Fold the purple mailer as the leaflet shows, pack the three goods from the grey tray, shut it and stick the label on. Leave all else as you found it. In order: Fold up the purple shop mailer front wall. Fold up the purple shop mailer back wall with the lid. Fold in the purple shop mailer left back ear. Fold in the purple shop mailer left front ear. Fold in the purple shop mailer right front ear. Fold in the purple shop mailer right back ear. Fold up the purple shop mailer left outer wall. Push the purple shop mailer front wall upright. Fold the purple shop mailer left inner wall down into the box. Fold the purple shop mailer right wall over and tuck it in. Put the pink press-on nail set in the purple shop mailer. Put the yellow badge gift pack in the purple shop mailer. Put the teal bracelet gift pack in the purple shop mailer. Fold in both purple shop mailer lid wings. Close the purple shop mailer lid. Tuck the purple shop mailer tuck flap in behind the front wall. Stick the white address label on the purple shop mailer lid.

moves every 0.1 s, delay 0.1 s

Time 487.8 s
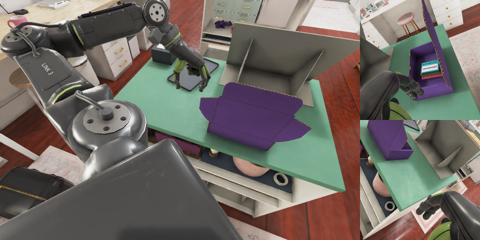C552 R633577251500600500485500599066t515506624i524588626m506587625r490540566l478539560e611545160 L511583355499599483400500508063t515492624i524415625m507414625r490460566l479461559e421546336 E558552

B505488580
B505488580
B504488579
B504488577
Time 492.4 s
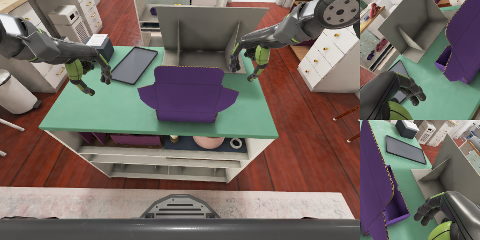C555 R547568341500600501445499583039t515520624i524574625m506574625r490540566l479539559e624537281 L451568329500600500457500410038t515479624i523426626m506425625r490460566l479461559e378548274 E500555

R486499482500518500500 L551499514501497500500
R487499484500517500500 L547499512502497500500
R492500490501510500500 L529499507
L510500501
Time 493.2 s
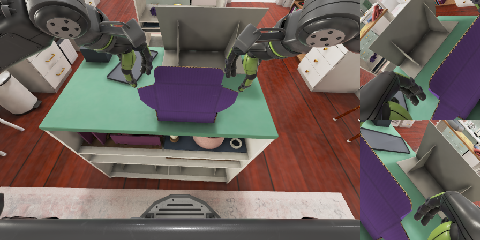C555 R540567333500600502470498596041t515519624i524575625m506575625r490540566l479539559e620531284 L475567336500600502461502408042t515481624i524425626m506425625r490460566l479461560e395545297 E500555

L499501499
L498501499
hold
hold
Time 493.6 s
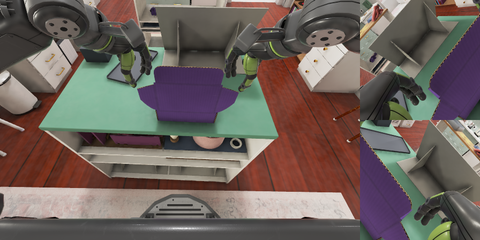C555 R540567333500600502470498595041t515519624i524575625m506575625r490540566l479539559e620531284 L475567336500600502461502408042t515481624i524425626m506425625r490460566l479461560e395546297 E500555

R500501499500501500500
hold
R500505499500500500500t500504500i500498500m500499500r500500499 L500505499t501495500i500503500m500502500
R500512500t501518497i499491499m500492498r500501498l500501499 L501512500t502482497i499509498m500508498r500500498l500500498
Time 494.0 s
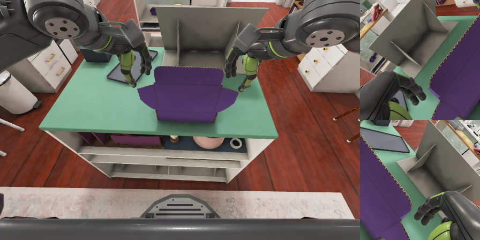C555 R540568333500600502471498596040t515519624i524575625m506575625r490540566l479539559e620531284 L475568336500600502461502408041t515481624i524426626m506425625r490460566l479461560e395546297 E500555

R500517501t500506500i500497500m500497500r500500499l500501500 L501517501t501493499i500504499m500503499r500500499l501500500
R500518501t501520495i499489498m500489497r500500498l500500498 L501518502t501483496i499509498m500509498r500500498l500500498
R500516500t499493502i501502501m500501502r500500501l500500501 L501517501t499508501i500498501m500499501r500500501l500500501
R500514499 L500515499t499508502
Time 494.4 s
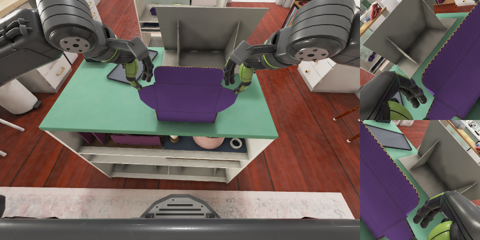C555 R540574334500600502471498596016t516535622i523566624m506567623r490540565l479539558e621534284 L475574337500600502461502408018t516466622i523434624m506432624r490460565l479461558e395549296 E500555

R500512499m500505502 L500512499
R500511499 L500510499
R500508499t500498500 L500508500
hold
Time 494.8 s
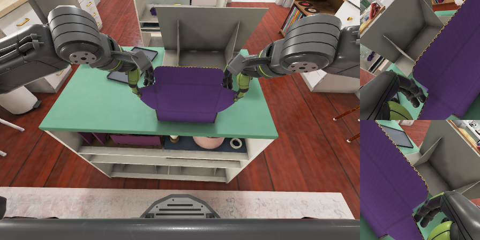C555 R541579334500600502471498596032t515523625i524571626m506571626r490540566l479539560e621536285 L476579337500600502461502408032t515477625i523430625m506429625r490460566l478461559e394552296 E500555

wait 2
Rt500506500i500493500m500495500 Lt500493500i500505500m500504500
hold
Ri500493500m500494500 Li500505500m500504500
Rt500505500i500493500m500494500 Lt500495500i500505500m500504500
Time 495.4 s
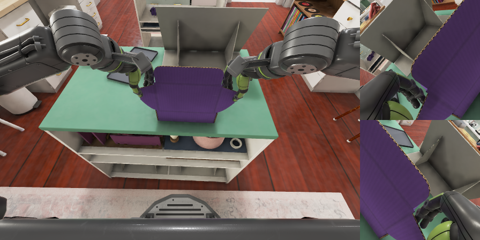C555 R541579334500600502471498596025t515527624i524566626m506568626r490540566l479539560e621537285 L476579337500600502461502408024t515472625i523433625m506432625r490460566l478461559e394552296 E500555

R500501499t500504500i500493500m500494500 Lt500496500i500505500m500504500
Rt500504500i500493500m500494500 Lt500495500i500505500m500504500
Rt500505500i499492499m500494500 Lt500495500i500505500m500504500
Rt500505500i499495499m500494500 Lt500495500i500505500m500504500
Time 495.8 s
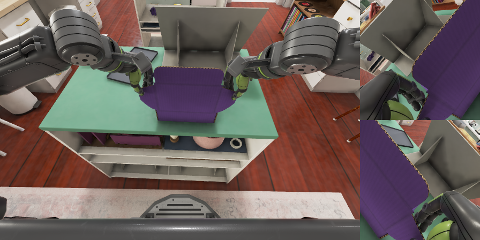C555 R541579334500600502471498596012t515532624i524559626m506561626r490540566l479539560e621537285 L476579337500600502461502408014t515467625i523439625m506437625r490460566l478461559e394552296 E500555

Rt500505500i499499499m500494500 Lt500495500i500505500m500504500
Rt500500499m500494500 Lt500495500i500505500m500504500
Rt500504499i500496499m500499499 Lt500500499i500501499m500504500
Rt501508497i499493498m500498497r500500498l500500498 Lt500500499i500500499m500505500
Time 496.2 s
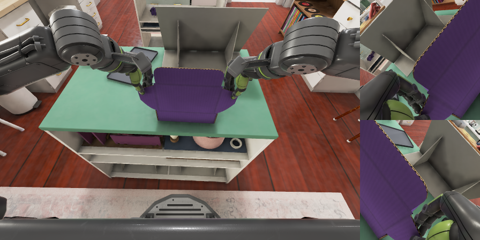C555 R541580334500600502471498596004t515536625i523556625m506553626r490540566l479539560e621537285 L476579337500600502461502408005t515462625i524443626m506442625r490460566l478461559e394552296 E500555

Rt501514496i499491498m500497497r500500497 Lm500505500
Rt501514495i498492497l501500497 Lm500505500
Ri498491497m500497499r500500497 Lt500496499i500502500m500500499
Rt501513496r500500497l501501498 Lt501491497i499504498m500501498r500500498l501500498
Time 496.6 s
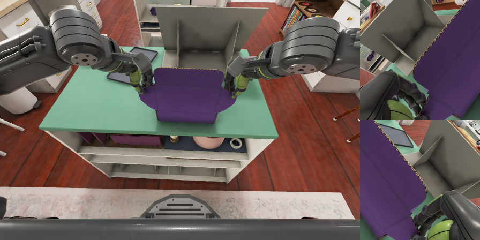C555 R541580334500600502471498596000t515538624i524554626m506551623r490540564l479540557e621537285 L476579337500600502461502408003t515463624i524443625m506448625r490460566l478461559e394552296 E500555

Rm499497499l500500498 Lt501486495i498507497m499503497r500500497
Rr500500497l500500498 Lt501487495l501500497
Rl500500498 Lt501488496i499507498r500500497
Lr500500497l501500497
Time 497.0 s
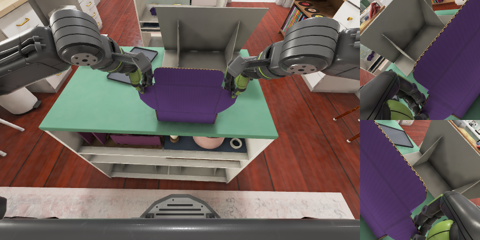C555 R541579334500600502471498596000t515538624i524554626m506550624r490540560l479540555e621537285 L476579337500600502461502408000t515460623i523444625m506448624r490460563l479461557e394552296 E500555

Ri498490496r500501497l500501498
Lt501489496r500500497l500500498
Lm500504498l500500498
Rr499501499l500501499
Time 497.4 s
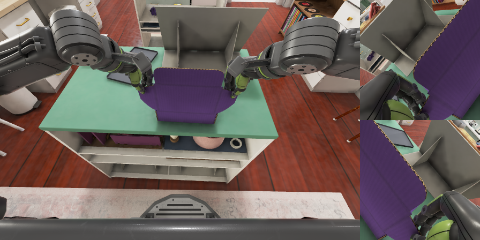C555 R541579334500600502471498596000t515538624i525554626m506550624r490541557l478541552e621537285 L476579337500600502461502408000t515460624i524444625m505448624r490460560l479461554e394552296 E500555

Li498507497r500499498l500499498
hold
Rr500502499l500500499
Lr500499499l500499499
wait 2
R499501502500492500500 L500501502500508500500r499499499l500499499
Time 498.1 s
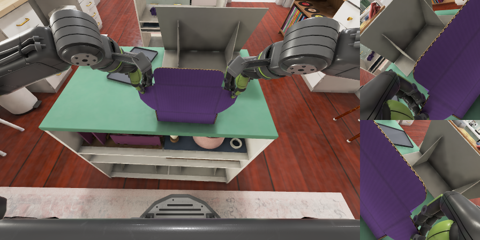C555 R541579334500600502471498596000t515538624i525554626m506550624r490543556l478542551e621537285 L476579337500600502461502408000t515460624i523444625m506448623r490459557l478459551e394552296 E500555

R499501505499484500500 L501501504499515500500
R499501506499482500500 L502500505499518500500
R499501506500482501500e503500495 L502500506499518500500
R498501506500482501500 L502501506500518499500
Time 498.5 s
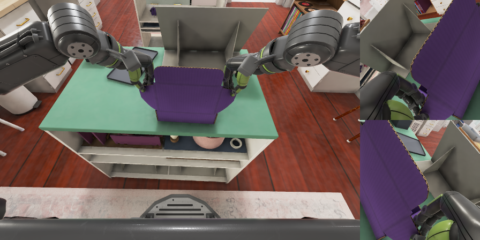C555 R540580336500600501452499587000t515538624i525554626m506550623r490543556l478542551e623538283 L476579339499600501442500418000t515460624i523444625m506449623r490458556l478458551e393553295 E500555

R498501505499482500500 L503501505500518499500
R497500505499481500500 L503501504500518500500
R496500505500481500500 L504500504500518500500t500488496m500501500r500499499
R496501504500482500500 L505500503500518500500
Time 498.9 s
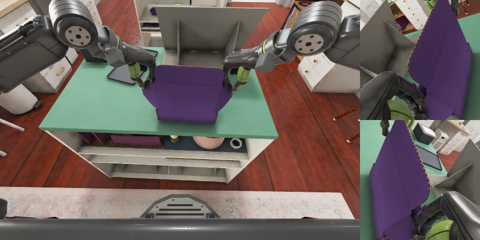C555 R540579339500600500429500571000t515538624i525553626m506550623r490543556l478542551e623539283 L477579342500600500423500436000t516461624i523443625m506450623r490458556l478458551e393555295 E500555

R495501503500482500500 L506501503500519500500
R495500503500482500500 L506501503500519500500
R495501504500482500500 L506500503500518499500e509499508
R494501503500482501500 L505500502499518499500
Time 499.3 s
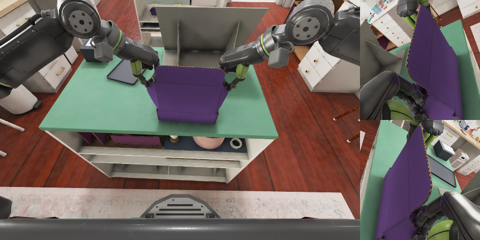C555 R538579341500600500413500550000t515538624i524552625m506550624r490543556l478542551e621541286 L479579344500600500408500460000t515461624i523444625m506449624r490457555l478458550e396556298 E500555

R494501502499482501500 L506501501499518500500
R494501502499482500500 L506501501499518500500
R494501502499482500500 L507501501499518500500
R494501502499482500500e487501514 L506501501499518500500t499488496m500503499
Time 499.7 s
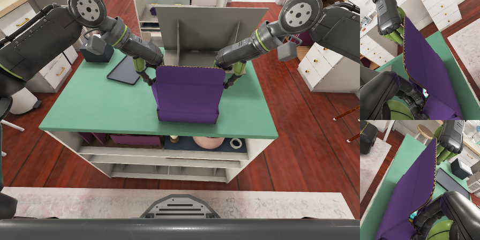C555 R535580342499600499403500524000t514538624i524552625m506551624r490543556l478542551e617543291 L482579345500600499401500486000t515461624i523444625m506449624r490457555l478458550e401557301 E500555

R494501502499482500500e486499514 L506501500499518500500
R493501502499482500500e484500515 L506501500498518500500
R493501501499483500500t503513495m500496498e484500514 L506501500498517500500
R496501500499489500500e490501509 L504501500499511500500
